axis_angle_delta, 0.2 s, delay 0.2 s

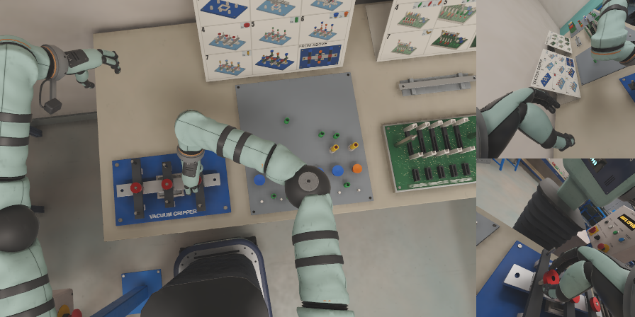R 433 -27 80, 0 0 -100, -93 38 0, 22, tips 12 23 104, 20 57 105, 5 58 105. L 662 123 296, 0 0 -100, -49 87 0, 50, tips 13 -8 105, 20 -71 106, 5 -71 106. Base. Camera 308 -125 1042, 17 -2 -99, -15 -99 0

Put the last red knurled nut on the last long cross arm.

right position: 0.0 -0.3 -0.4; rotation: 0.89 -0.45 0.00 3.1; gripper: 0.7; thumb: 0.2 1.3 -0.4; index: -0.2 -0.5 -0.1; middle: 0.0 -0.7 -0.2
left position: 0.0 0.0 0.0; thumb: 0.0 0.0 0.0; index: 0.0 -0.1 0.0; middle: 0.0 -0.1 0.0
